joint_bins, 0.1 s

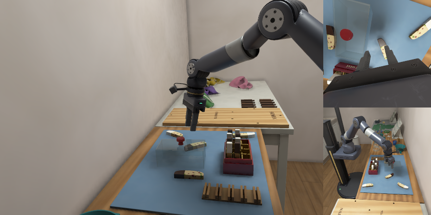R joints 31 58 52 10 65 109, 614 -290 118, 17 8 -98, 60 -80 4, 42. Torso joints 505. Base. Camera 360 604 463, 37 -89 -27, -93 -36 -8

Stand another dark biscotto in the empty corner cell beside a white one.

126 139 116 120 135 130 98 128 128 128 128
